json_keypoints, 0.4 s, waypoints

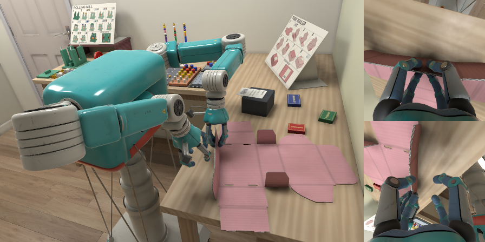R 374 -99 105, 17 35 -92, -94 33 -5, 50, tips 0 -32 123, 32 0 123, 0 32 123, -31 0 123. L 387 30 59, 7 -25 -97, -89 43 -18, 14, tips 0 14 124, 16 0 124, 0 -13 124, -13 0 124. Base. Camera 647 -653 609, -42 74 -52, 90 43 -11
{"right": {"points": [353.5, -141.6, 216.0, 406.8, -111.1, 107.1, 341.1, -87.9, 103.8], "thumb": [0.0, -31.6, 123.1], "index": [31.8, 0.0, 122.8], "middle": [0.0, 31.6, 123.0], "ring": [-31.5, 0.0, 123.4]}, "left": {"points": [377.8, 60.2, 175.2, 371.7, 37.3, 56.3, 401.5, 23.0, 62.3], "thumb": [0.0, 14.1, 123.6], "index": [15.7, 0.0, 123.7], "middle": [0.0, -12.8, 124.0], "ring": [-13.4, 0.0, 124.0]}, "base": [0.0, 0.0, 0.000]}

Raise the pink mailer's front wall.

{"right": {"points": [353.5, -141.5, 215.8, 406.7, -111.0, 106.9, 341.2, -87.8, 103.7], "thumb": [0.0, -31.0, 122.9], "index": [31.4, 0.0, 122.7], "middle": [0.0, 30.8, 123.2], "ring": [-31.6, 0.0, 123.5]}, "left": {"points": [378.2, 60.3, 175.1, 376.5, 35.3, 57.2, 397.5, 25.2, 61.4], "thumb": [0.0, 13.2, 122.6], "index": [16.2, 0.0, 123.4], "middle": [0.0, -4.1, 122.9], "ring": [-3.4, 0.0, 122.9]}, "base": [-0.1, 0.0, 0.000]}
